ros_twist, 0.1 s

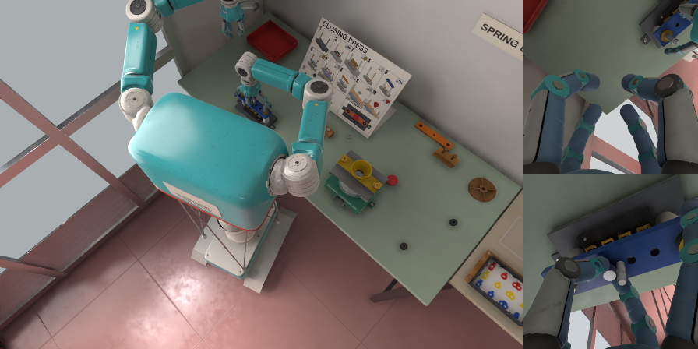R 396 76 93, 2 0 -100, -100 -5 -2, 9, tips 0 -11 123, 78 0 120, 0 11 123, -77 0 121. L 521 194 304, 0 0 -100, -34 -94 0, 32, tips 0 23 123, 23 0 123, 0 -22 123, -23 0 123. Base. Camera -307 -391 1258, 33 22 -92, 44 -90 -6

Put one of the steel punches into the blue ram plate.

right_twist: {linear: {x: 0.000, y: 0.000, z: 0.000}, angular: {x: 0.00, y: 0.00, z: 0.00}}
right_gripper: {position: 0.008}
right_thumb: {thumb_x: 0.000, thumb_y: -0.031, thumb_z: 0.011}
right_index: {index_x: 0.009, index_y: 0.000, index_z: 0.000}
right_middle: {middle_x: 0.000, middle_y: 0.031, middle_z: 0.011}
right_ring: {ring_x: 0.000, ring_y: 0.000, ring_z: 0.000}
left_twist: {linear: {x: 0.000, y: 0.000, z: 0.000}, angular: {x: 0.00, y: 0.00, z: 0.00}}
left_gripper: {position: 0.031}
left_thumb: {thumb_x: 0.000, thumb_y: 0.000, thumb_z: 0.000}
left_index: {index_x: 0.000, index_y: 0.000, index_z: 0.000}
left_middle: {middle_x: 0.000, middle_y: 0.000, middle_z: 0.000}
left_ring: {ring_x: 0.000, ring_y: 0.000, ring_z: 0.000}
cmd_vel: {linear: {x: 0.000, y: 0.000}, angular: {z: 0.00}}
